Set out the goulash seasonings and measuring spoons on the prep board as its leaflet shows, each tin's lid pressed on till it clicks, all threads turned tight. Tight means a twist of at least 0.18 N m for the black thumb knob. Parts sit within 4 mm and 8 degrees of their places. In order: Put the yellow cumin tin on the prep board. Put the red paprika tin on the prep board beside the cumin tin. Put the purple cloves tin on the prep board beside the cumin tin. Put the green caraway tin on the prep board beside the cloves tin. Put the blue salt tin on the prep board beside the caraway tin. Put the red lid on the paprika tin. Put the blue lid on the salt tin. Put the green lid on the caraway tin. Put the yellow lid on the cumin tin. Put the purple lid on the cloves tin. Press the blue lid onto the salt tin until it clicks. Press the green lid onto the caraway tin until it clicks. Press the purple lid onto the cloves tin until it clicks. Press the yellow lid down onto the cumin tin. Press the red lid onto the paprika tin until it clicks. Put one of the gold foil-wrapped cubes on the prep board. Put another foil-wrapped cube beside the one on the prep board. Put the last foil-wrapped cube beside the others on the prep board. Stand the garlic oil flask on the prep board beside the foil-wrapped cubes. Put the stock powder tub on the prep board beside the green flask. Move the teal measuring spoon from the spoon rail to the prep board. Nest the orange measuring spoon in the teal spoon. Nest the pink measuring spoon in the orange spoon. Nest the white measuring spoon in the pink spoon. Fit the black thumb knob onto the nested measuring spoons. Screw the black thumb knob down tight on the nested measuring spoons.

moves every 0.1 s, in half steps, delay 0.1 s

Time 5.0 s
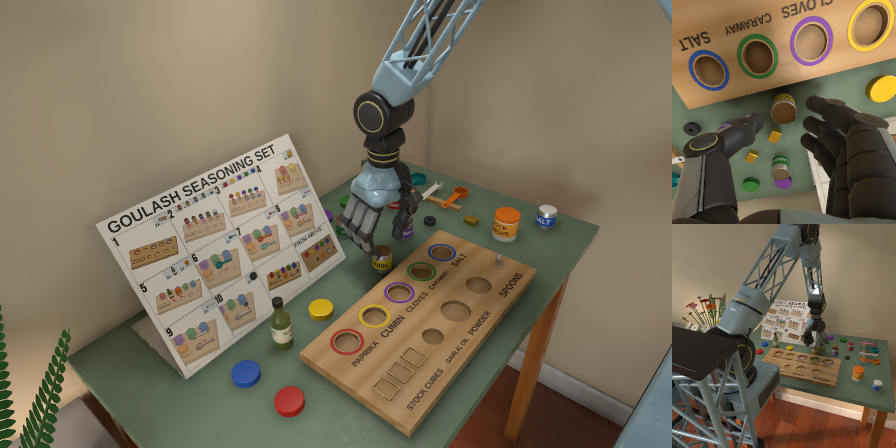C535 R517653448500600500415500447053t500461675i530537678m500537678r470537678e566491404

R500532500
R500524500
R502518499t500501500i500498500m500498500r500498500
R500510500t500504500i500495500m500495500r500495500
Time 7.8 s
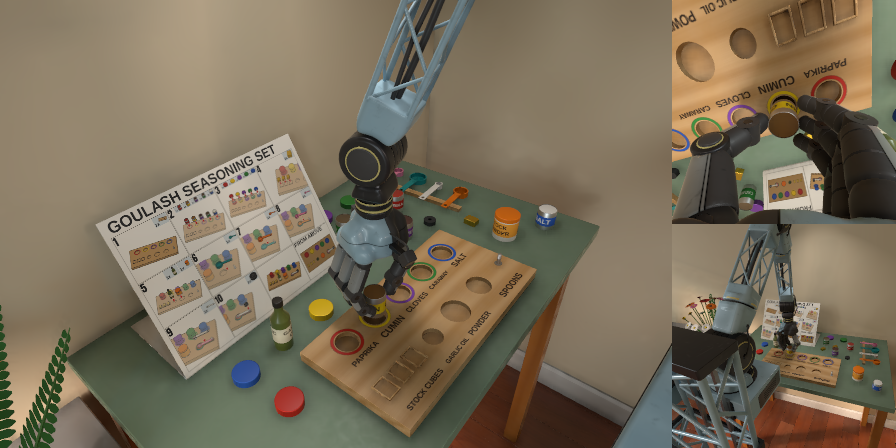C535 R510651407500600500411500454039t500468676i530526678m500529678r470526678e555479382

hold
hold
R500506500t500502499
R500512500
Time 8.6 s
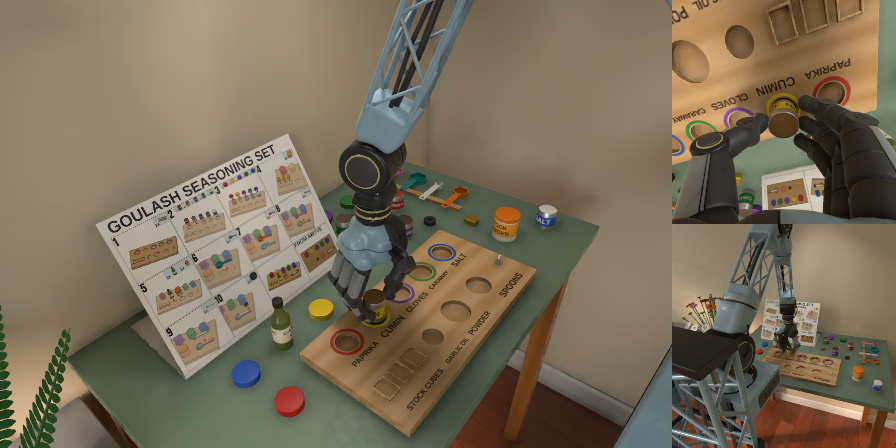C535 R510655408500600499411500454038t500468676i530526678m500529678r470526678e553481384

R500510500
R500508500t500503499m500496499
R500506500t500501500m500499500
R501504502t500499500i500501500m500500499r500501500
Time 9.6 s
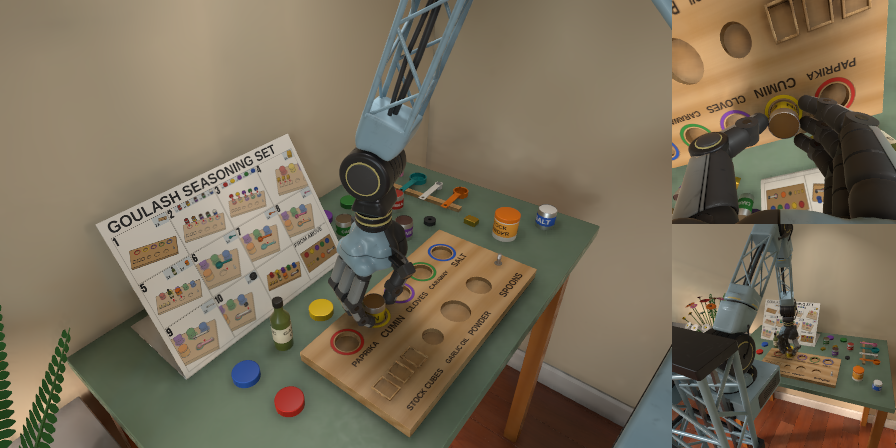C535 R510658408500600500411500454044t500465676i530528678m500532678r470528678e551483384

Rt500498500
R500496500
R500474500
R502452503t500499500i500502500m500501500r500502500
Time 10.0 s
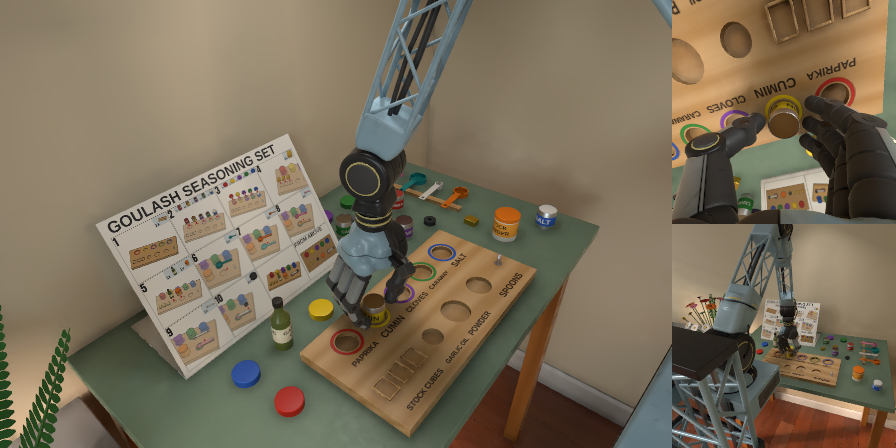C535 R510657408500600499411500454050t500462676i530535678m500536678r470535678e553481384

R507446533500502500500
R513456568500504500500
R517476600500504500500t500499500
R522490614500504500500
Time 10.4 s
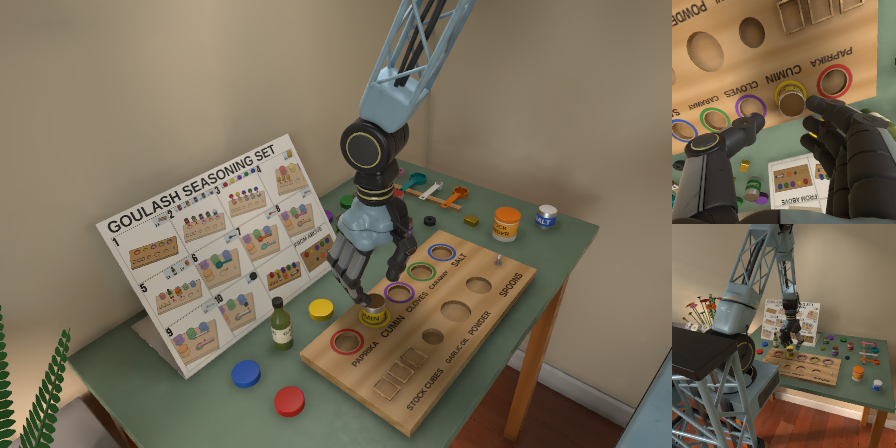C535 R512647418500600500411500455052t500462676i530537678m500537678r470537678e562478386

R525496619500506500500
R525500623500506500500
R525502623500506500500e522534552
R527502622
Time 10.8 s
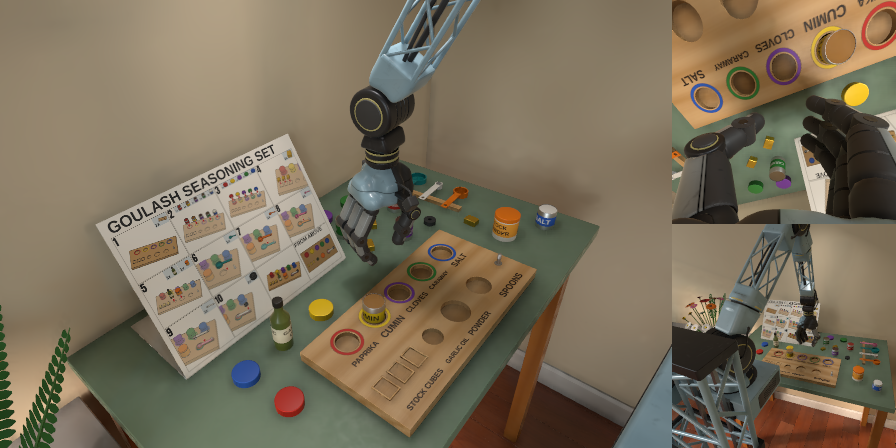C535 R517646444500600499409500458052t500461676i530537678m500537678r470537678e568485399

R525500619503504501500
R526500621503506501500
R524502622502506499500
R523504620502506499500
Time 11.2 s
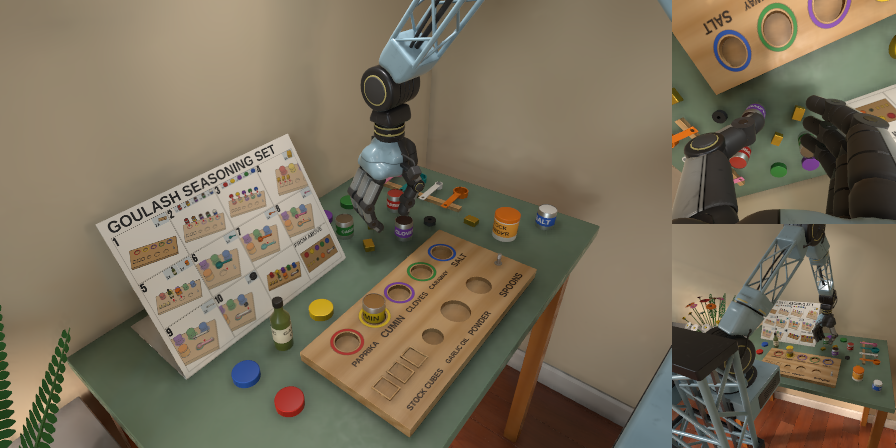C535 R523646470500600499407500462052t500461676i530537678m500537678r470537678e573494410

R522504614503504501500
R523502606503504501500
R520504594503504501500
R516508578503504501500
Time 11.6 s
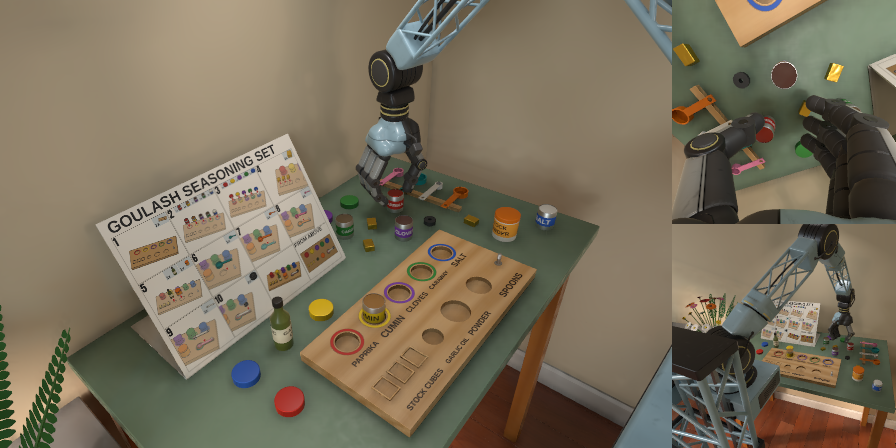C535 R528647494500600500406500465052t500461676i530537678m500537678r470537678e576506420

R513518557
R507526537
R503520517
hold
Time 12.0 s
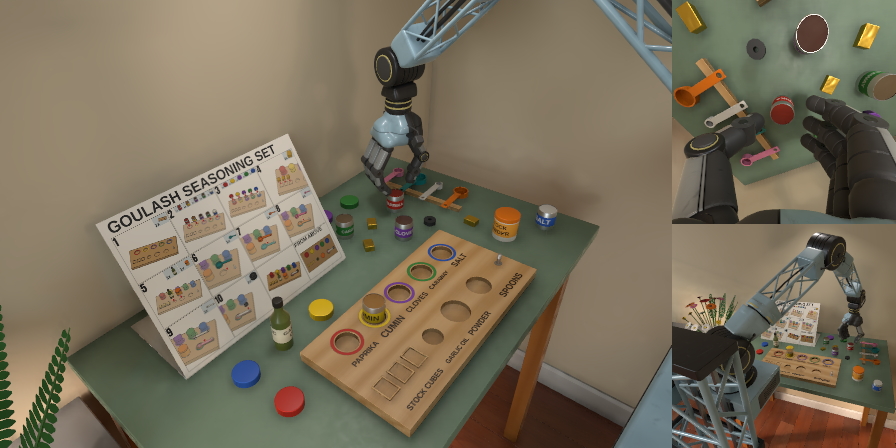C535 R530651505500600500406500466052t500461676i530537678m500537678r470537678e577513425

hold
R499498498500502500500
hold
R500500500500500500500
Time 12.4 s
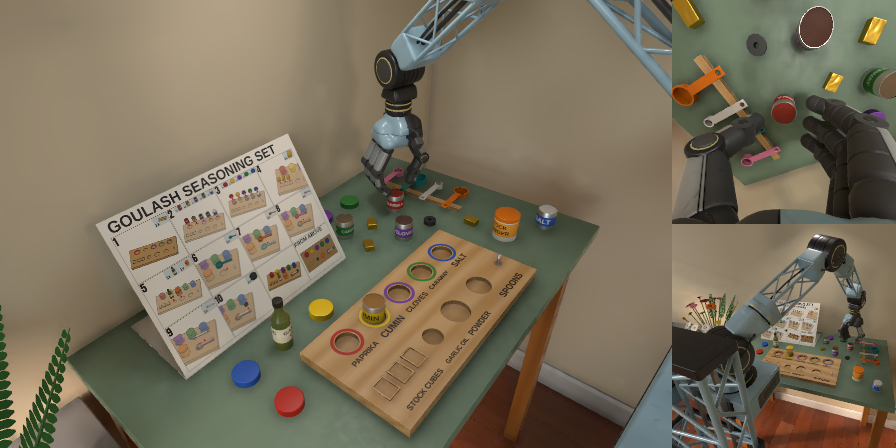C535 R530651506500600500406500467052t500461676i530537678m500537678r470537678e577513425

R500502500
R500516500
R500532500
R500536500
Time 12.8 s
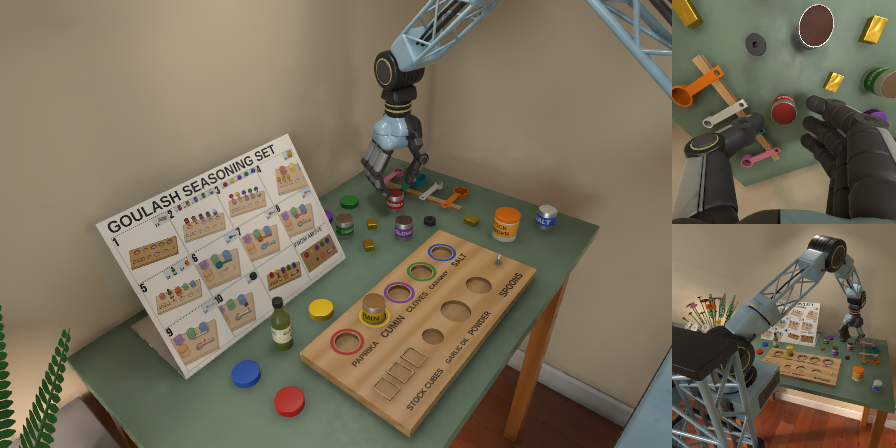C535 R530654506500600500406500467052t500461676i530537678m500537678r470537678e576515426

R500532500500498500500
R500524500
R500516500t500502500i500499500m500498500r500499500
R500510500t500505500i500496500m500494500r500496500
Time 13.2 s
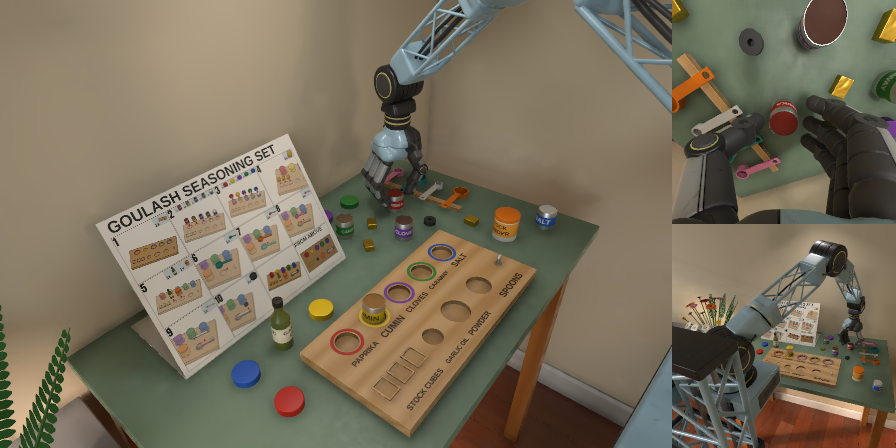C535 R530660506500600500406500466052t500461676i530537678m500537678r470537678e576519427

R499506498
Rt500505500i500496500m500494500r500496500
R500500500t500505500i500496500r500496500
Ri500496500r500496500
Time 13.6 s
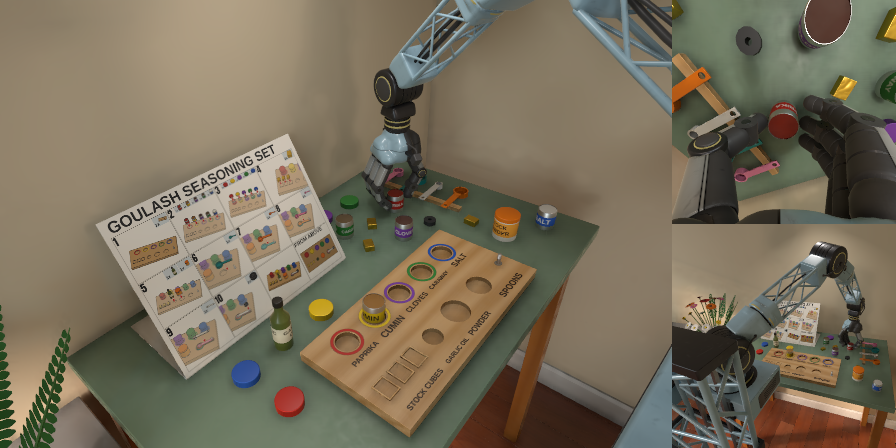C535 R530661505500600500406500466041t500466676i530533678m500530678r470533678e575519427

Rt500504499i500499500m500497499r500499500
Rt500511497i500496499m500493498r500496499
Rt500517494i500493498m500489497r500493498
R499496498t500515495i500494498r500494498
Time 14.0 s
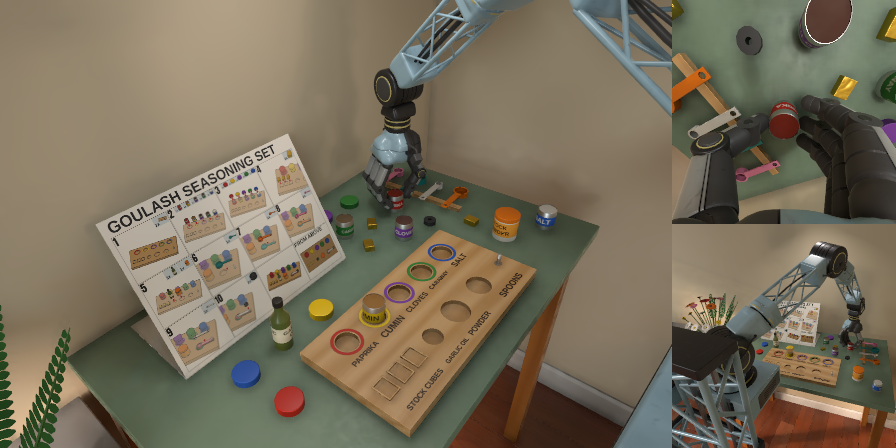C535 R530661506500600500406500466037t500470675i530529677m500530678r470529677e575519427

R496478493t500512497i500495499m500487497r500495499
R490460483t500507498i500499500m500488497r500499500
R478460457t500504500i500501501m500488498r500501501
R466472432t500502500i500503501m500490498r500503501
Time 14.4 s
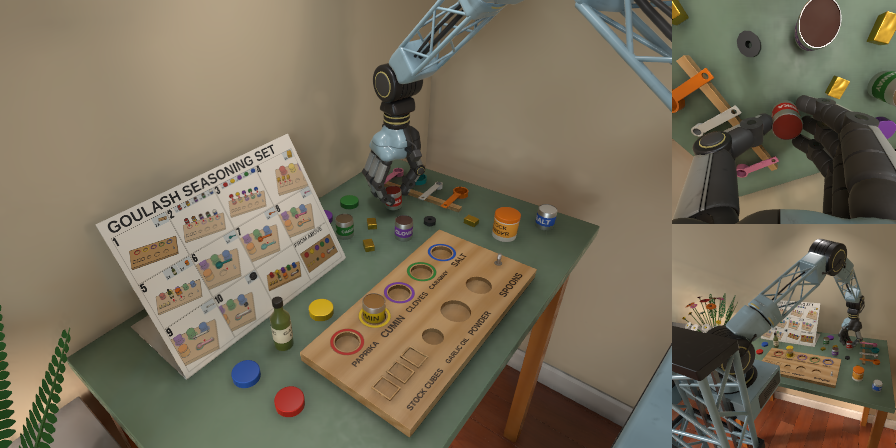C535 R529656503500600500406500466036t500473674i530524676m500532679r470524676e575513424

R457482414t500501500i500504501m500491498r500504501
R454484402498500501500t500501500m500492498
R455486395t500501500i500503501m500493498r500503501
R456488392t500501500
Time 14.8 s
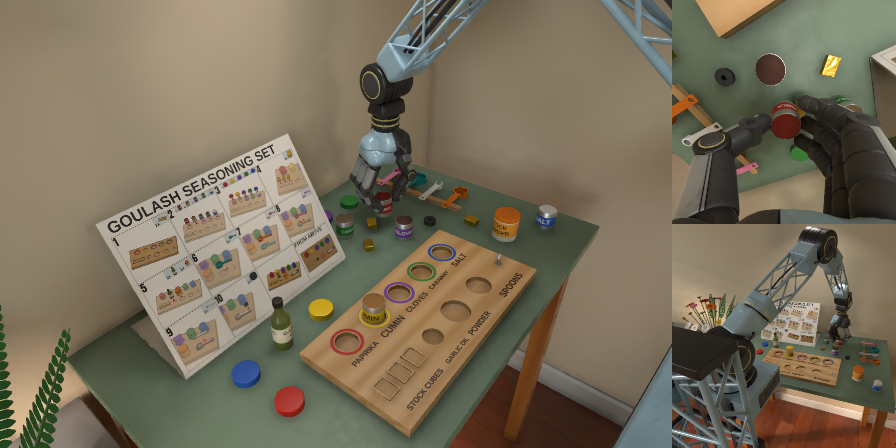C535 R519652484499600500406500466037t500470676i530527677m500531679r470527677e569502414

R457490391500500500500t500501500m500494499
R462490391
R465490389i500501500r500501500
R465492389t500501499
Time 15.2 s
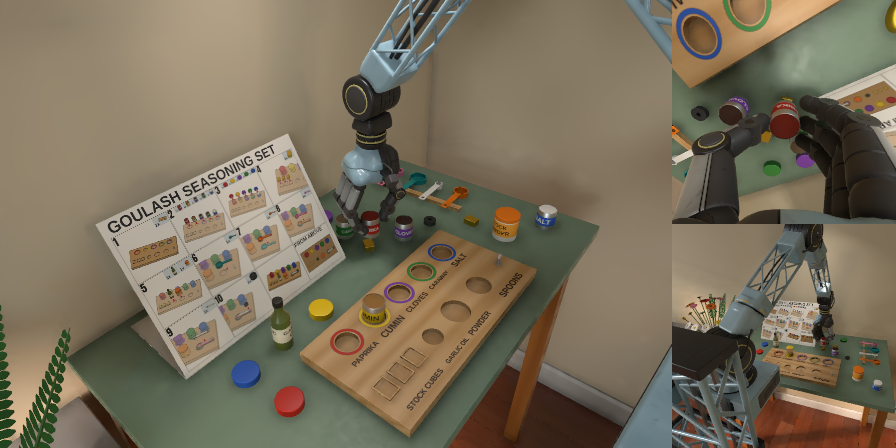C535 R511650460499600501406500466038t500469676i530528678m500530679r470528678e563492403

R464492390
R462492391497502499500m500496499
R462494391t500504499i500499500m500495499r500499500
R460496392t500507498i500498499m500493498r500498499
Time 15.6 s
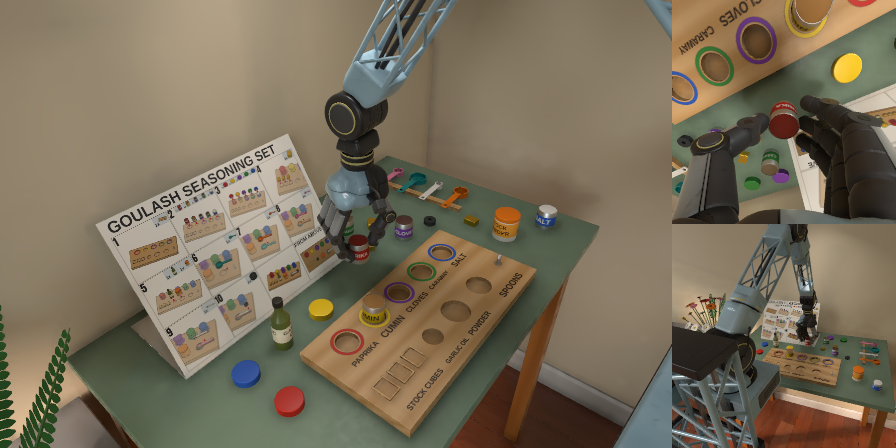C535 R502648436499600501406500467038t500468676i530529678m500529679r470529678e556485391

R464496390t500510498i500497500m500492498r500497500
R471496390t500509498
R484496394t500507498
R497494401t500504499m500493498
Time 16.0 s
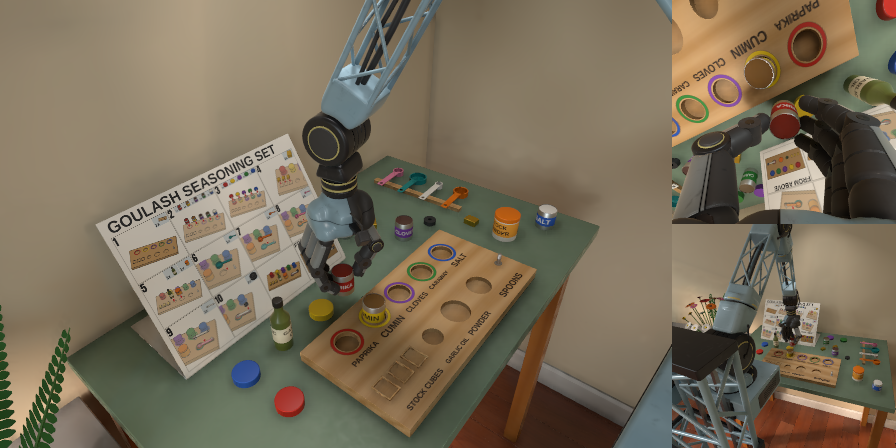C535 R495647412499600500406500467036t500471675i530527678m500530679r470527678e549480379

R507500414t500502499i500501500r500501500
R511506430t500501500i500502500m500494499r500502500
R509520451499500498500t500501500
R506528469t500501500i500502500m500495499r500502500
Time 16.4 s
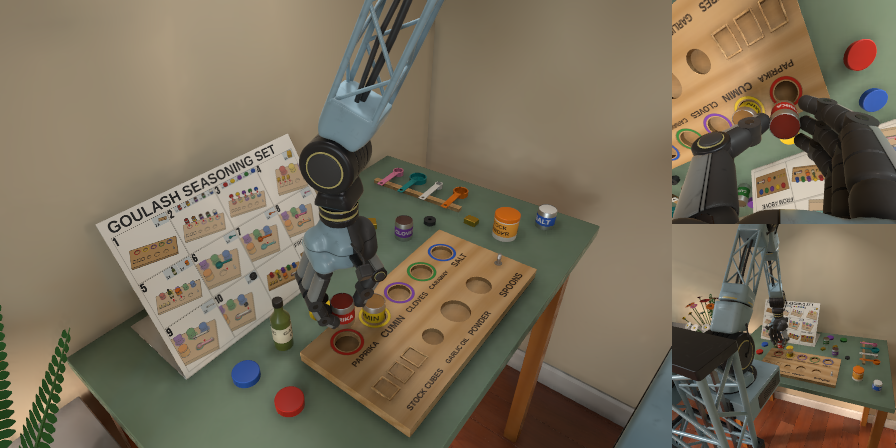C535 R497648395499600501405500467037t500469676i530528678m500530679r470528678e546478371

R503520485
hold
Rt500503499m500494498
Rt500504499i500499500r500499500
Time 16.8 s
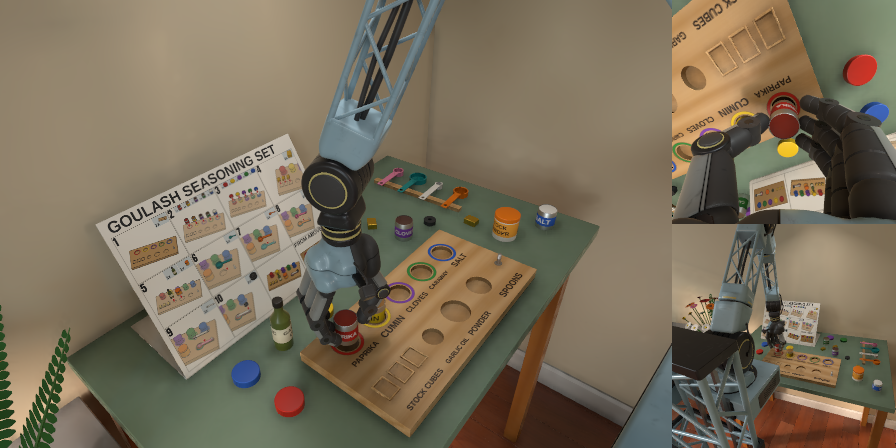C535 R497652392500600500405500467038t500469676i530529678m500530679r470529678e545479371

R498502501t500505499m500494498
R500506500
R500510500m500494499
R500514500
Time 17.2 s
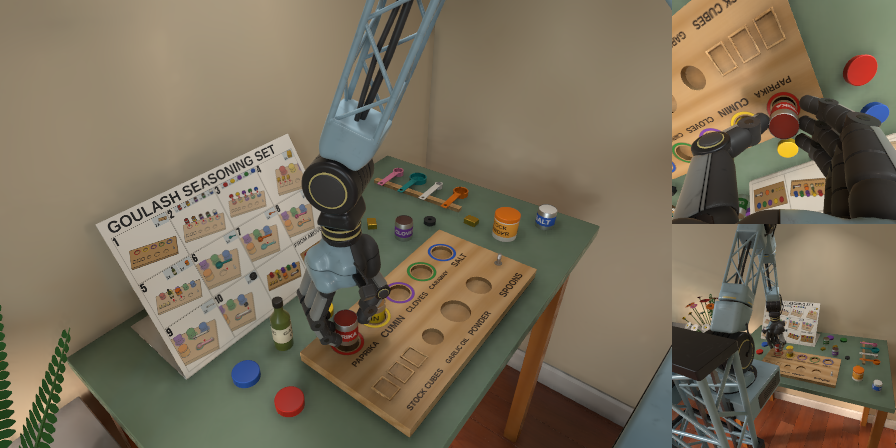C535 R497653392500600500405500467037t500469676i530528678m500529678r470528678e544480371

R498514501t500504499m500494499
R501514502t500503499m500494499
R501512502t500502500i500501500m500495499r500501500
R500510500t500501500
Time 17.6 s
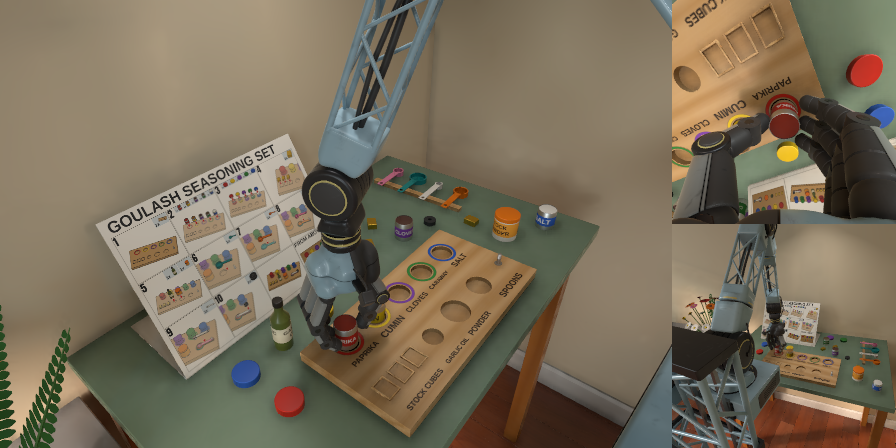C535 R497656392500600500405500467037t500469676i530528678m500530679r470528678e542482372

R500508500m500496499
R500506500t500501500m500499500
R501504502t500500499m500501500
hold
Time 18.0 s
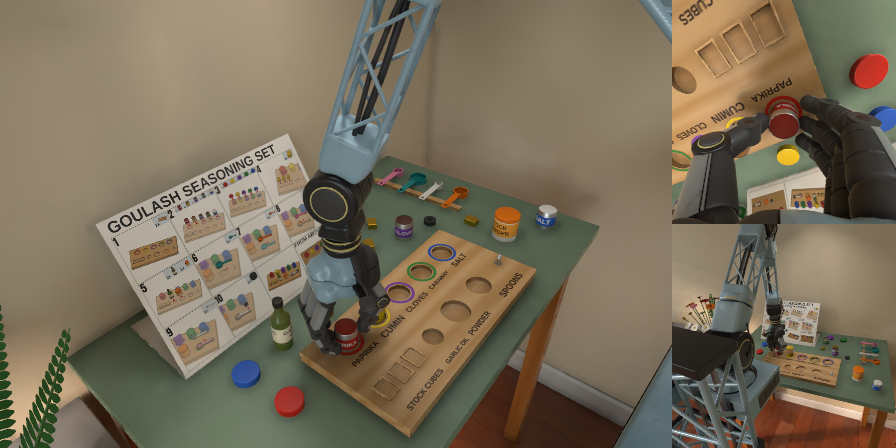C535 R497657392500600500405500467038t500468676i530529678m500530679r470529678e541483373

R500502500t500499500i500501500m500501500r500501500
Ri500502500m500501500r500502500
Rt500496500i500504500m500503500r500504500
Rt500494500i500506500m500506500r500506500
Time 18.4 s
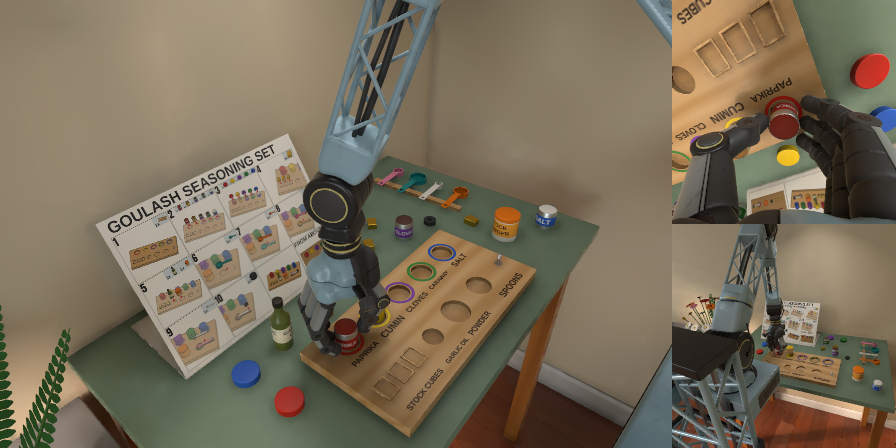C535 R497658392500600500405500467042t500467676i530531678m500532679r470531678e541483373

Rt500495500m500505499
Rm500503499
R502488499m500500499
R502466499
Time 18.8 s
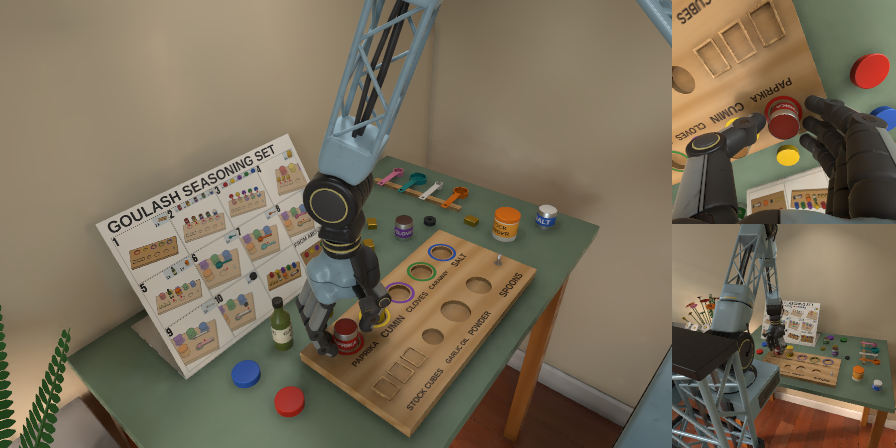C535 R497657392500600500405500467051t500462676i530535678m500536678r470535678e541482372

R507450512500502500500t500498500i500502500m500501500r500502500
R516450537500504500500
R524462564498508501500
R535478588498510501500
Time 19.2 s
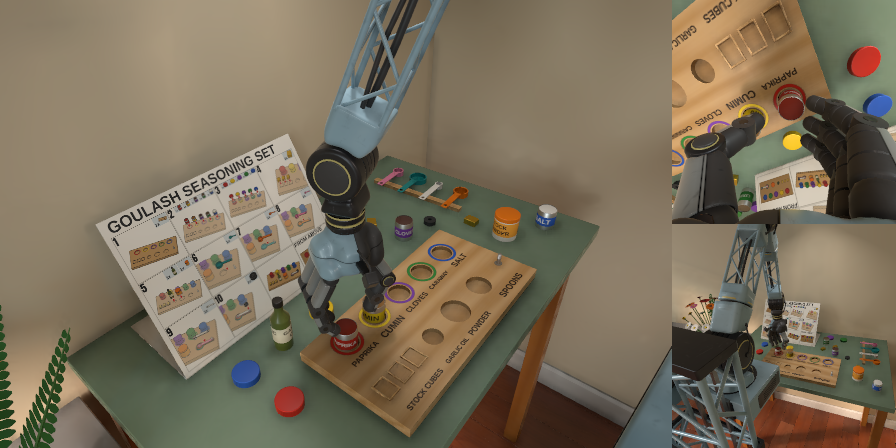C535 R500647400500600500405500470052t500461676i530537678m500537678r470537678e550477373

R543490602500512500500e536504544
R545498605500512500500e531510547
R543500606500512500500
R546500607500512500500
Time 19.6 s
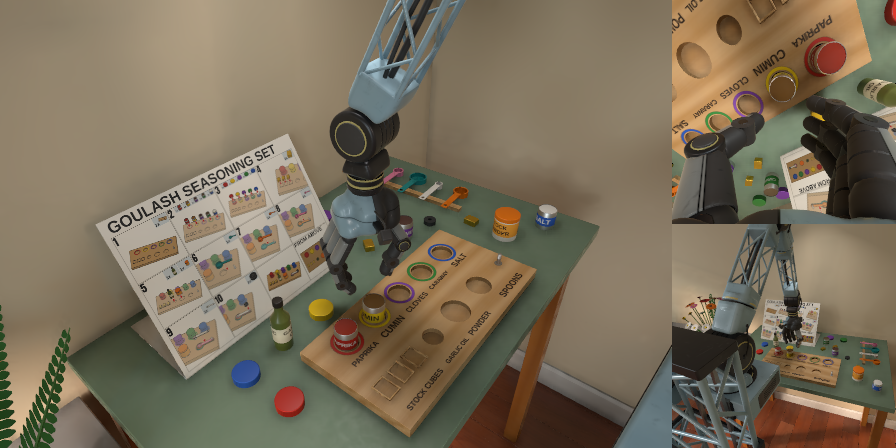C535 R509646422499600500402499479053t500461676i530537678m500537678r470537678e558478384

R546502607500512500500
R543502606500512500500
R543502606502514499500
R545502605502514499500
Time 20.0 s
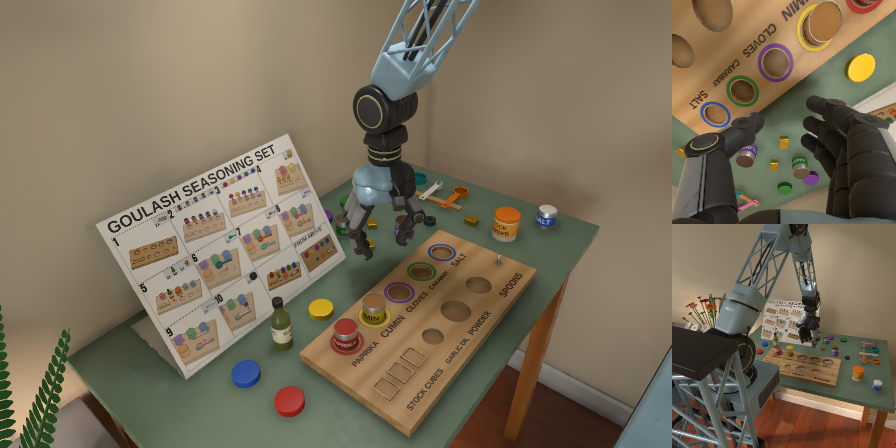C535 R519646445500600499401500488053t500461676i530537678m500537678r470537678e565483395

R545502601500512500500
R541504594500510500500
R536504585503510501500
R530504575503508501500
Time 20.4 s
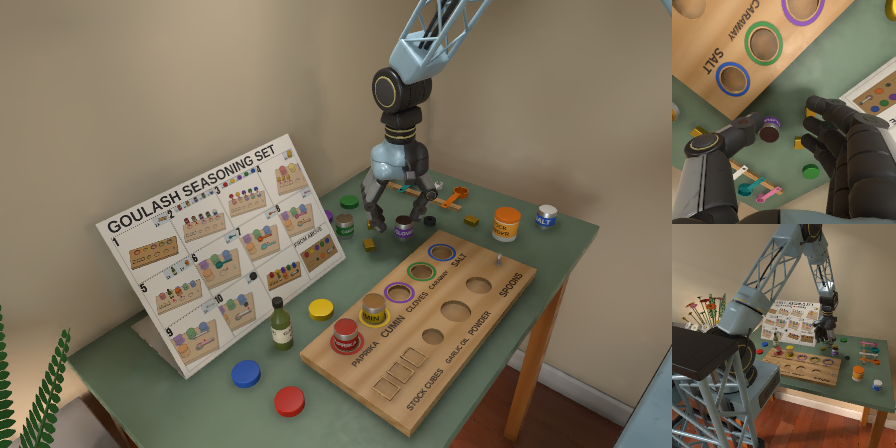C535 R528647466500600499400500497053t500461676i530537678m500537678r470537678e571489405

R524510560502506499500
R518524540502506499500
R508526523
R505514509
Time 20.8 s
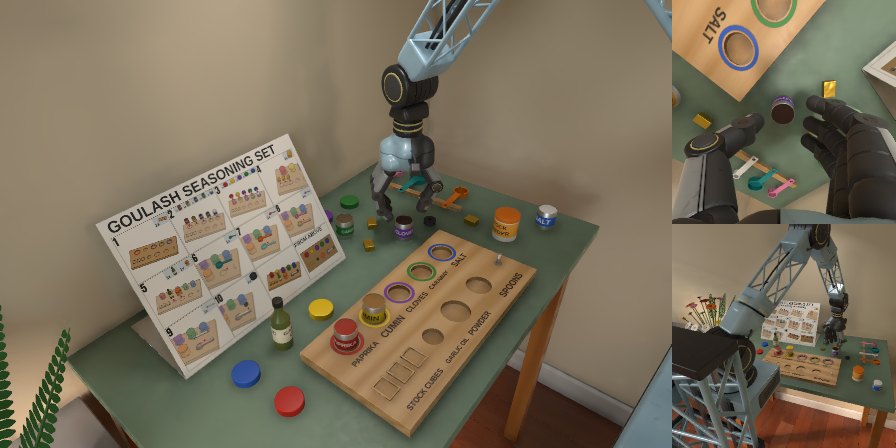C535 R532651475500600500400500501053t500461676i530537678m500537678r470537678e572495410

hold
hold
hold
R497516499
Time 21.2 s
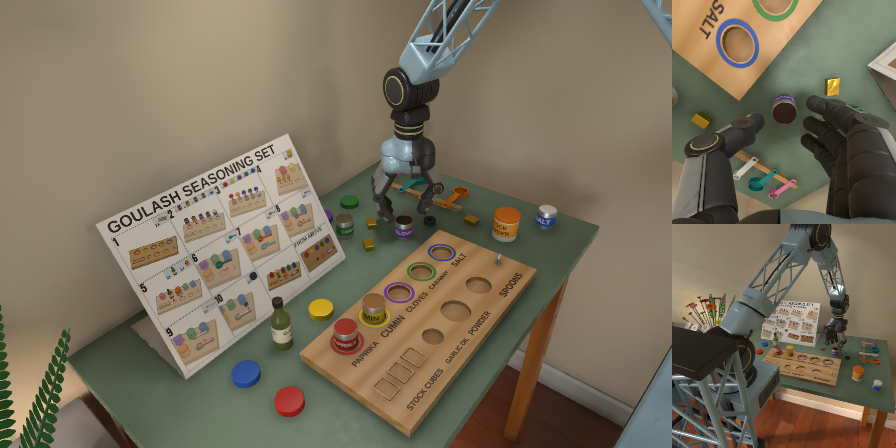C535 R532651476500600500400500501053t500461676i530537678m500537678r470537678e572495410

R497532499
R497538499
R498532501
R500522500
